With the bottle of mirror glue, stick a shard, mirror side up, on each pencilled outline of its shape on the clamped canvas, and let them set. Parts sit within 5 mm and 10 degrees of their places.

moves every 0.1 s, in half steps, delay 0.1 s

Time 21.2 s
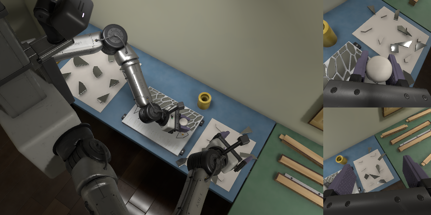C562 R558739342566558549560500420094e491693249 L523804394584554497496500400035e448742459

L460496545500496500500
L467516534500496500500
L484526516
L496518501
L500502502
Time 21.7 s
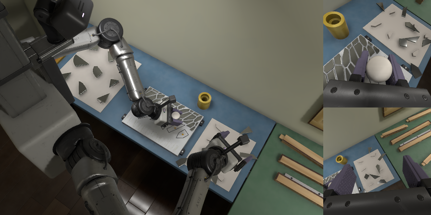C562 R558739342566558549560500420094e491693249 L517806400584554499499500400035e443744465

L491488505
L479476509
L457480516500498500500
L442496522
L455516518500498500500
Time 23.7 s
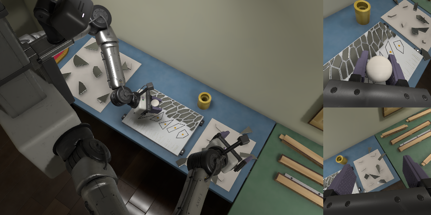C562 R558739342566557549560500420094e491693249 L492803416584554504505500400035e429742483

L455516518
L481526507
L498518502
L498504502
L491488507
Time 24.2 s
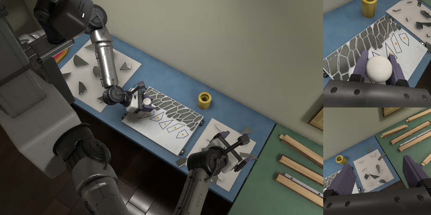C562 R558739342566557549560500420094e491693249 L486806418584554505506500400035e424745485

L484476516500496500500e492478513
L469480534500494500500
L457496547502492500500
L467514534
L486526514500498500500
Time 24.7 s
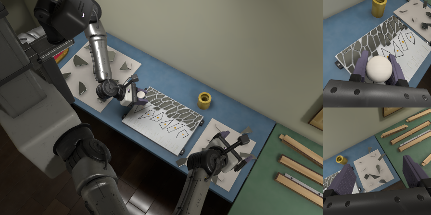C562 R558739342566558549560500420094e491693249 L477804426583554510511501401035e417742491

L497518504
L500506500
hold
hold
hold
L502482500
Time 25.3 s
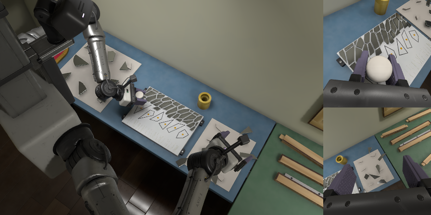C562 R558739342566557549560500420094e491693249 L477806427584554510511500401035e416744491

L510462501
L540454505
L570462507
L588472508
L594480509e539466477
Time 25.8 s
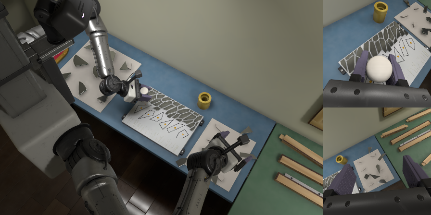C562 R558739342566557549560500420094e491693249 L488797428583554510511501401035e422735490

L596482509
L598480509
L595482511
L593484511
L594484509
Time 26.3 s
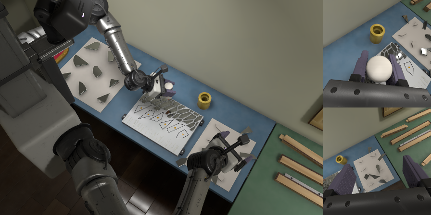C562 R558739342566557549560500420094e491693249 L514793431583554510511500401035e432728482

L594484509
L592488508
L587494510
L584500509
L576504508
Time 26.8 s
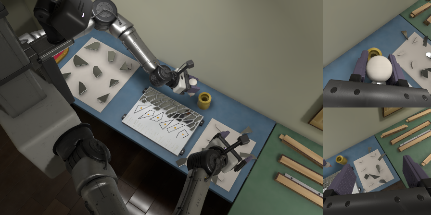C562 R558739342566557549560500420094e491693249 L539790433583554510511500401035e443727470

L560504506
L542504506
L520504503
L506502501
hold
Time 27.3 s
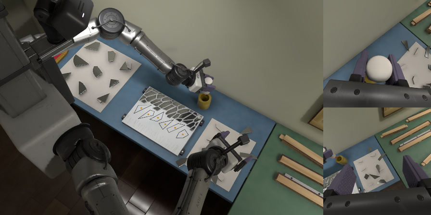C562 R558739342566558549560500420094e491693249 L551790434583554510511500401035e448728463

hold
L500518500
L500536500
L498550500
L498556500
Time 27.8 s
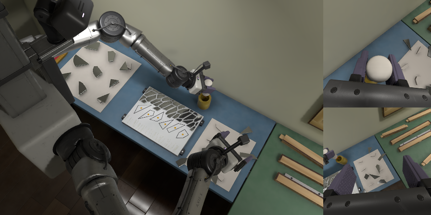C562 R558739342566558549560500420094e491693249 L551797434583554510511500401035e448734462

L500552502
L500544500
L500532500
L500524500
L500512500
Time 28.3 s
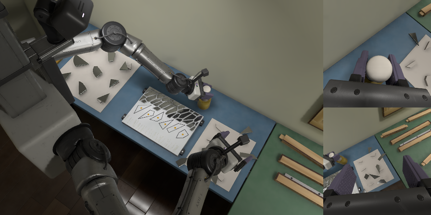C562 R558739342566558549560500420094e491693249 L551808435583554510511500401035e447743459

hold
hold
L500502500500500500531
hold
hold
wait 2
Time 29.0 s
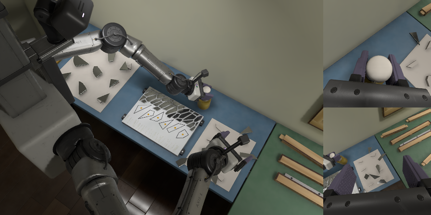C562 R558739342566558549560500420094e491693249 L551809435583554510511500401044e447743459

hold
hold
hold
L490492499
L474482496
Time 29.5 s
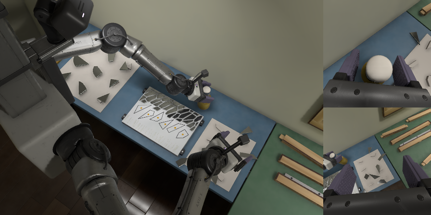C562 R558739342566558549560500420094e491693249 L550808434583554510511500401066e447743460

L458472498
L446464497
L446466495
L458472494
L476484497
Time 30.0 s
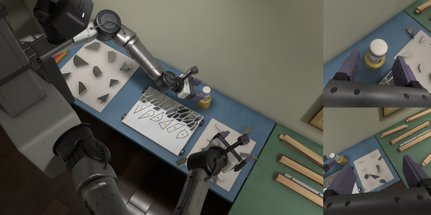C562 R558739342566558549560500420094e491693249 L538800433584554510511500401066e441736471

L490494499
L498500500
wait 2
R505522509498496500500 L483488508500502500500e490482517
R510546517496492501460 L461476519500504500504e475470537
R513570526496490501460 L439464534500506502500
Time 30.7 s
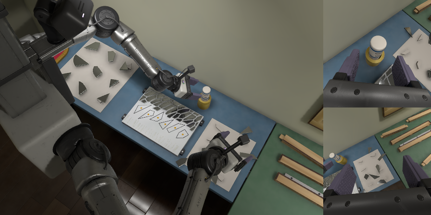C562 R559742343565558549561499421094e494696250 L534797434584554509510500401066e438732476

R516582530494488501460 L424456538500510502507
R518592533492486503500 L414450541500510502500
R519594535492484503460 L411448542500510502504
R519596535494486503460 L409448544500512500500
R518594533494486503500 L409446544500512500503
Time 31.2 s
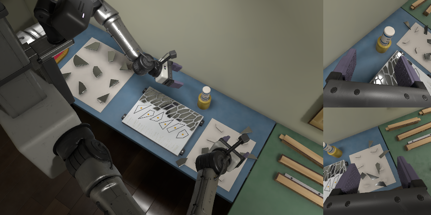C562 R564765352556563554571496430066e508715256 L512785444583555502502500400077e418719494

R518594533492486503500 L409446544500510502500
R519594535492486501500 L409446544500510502503
R519596535492486501500 L409446544500512502500
R517596535494486503500e523574539 L407446546500512502504
R518594533494486503500 L409448544500510502500
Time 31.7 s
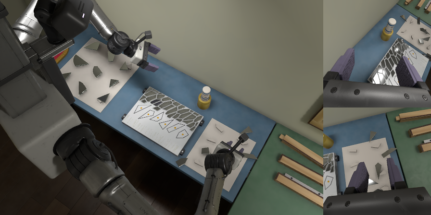C562 R569792361547568556580493441039e515737266 L487770456583556493491500400087e389703504

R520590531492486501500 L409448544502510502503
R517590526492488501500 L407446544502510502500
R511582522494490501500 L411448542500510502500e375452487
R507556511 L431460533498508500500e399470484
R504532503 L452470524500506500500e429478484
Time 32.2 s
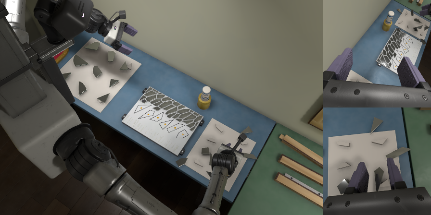C562 R573815369540572557587491451039e519751276 L463756468581557486483500402090e357691502

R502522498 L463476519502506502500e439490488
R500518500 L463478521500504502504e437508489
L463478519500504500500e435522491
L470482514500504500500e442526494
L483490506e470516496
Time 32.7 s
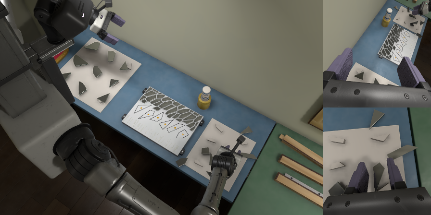C562 R573820369540572557586491451039e518754277 L452749473580557483478500402091e340693499

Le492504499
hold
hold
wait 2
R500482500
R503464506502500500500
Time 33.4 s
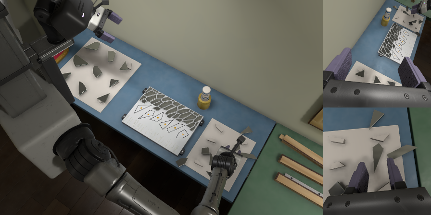C562 R573819369540572557586491451039e518753277 L451749473580557482478500403094e339694499

R525464528512502500500
R542478550522504499500
R543502556524506499500
R536522547520506499500e516526547
R521532525512504500500e515512536 L500500500
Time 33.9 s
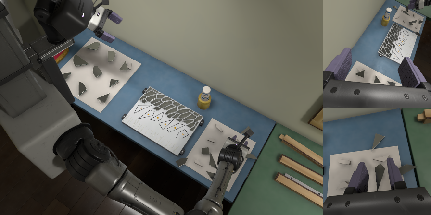C562 R581816380542562566584499447039e522757285 L451749473580557482478500402094e339694499

R509530509e509504521
R500520500e503502508
hold
hold
hold
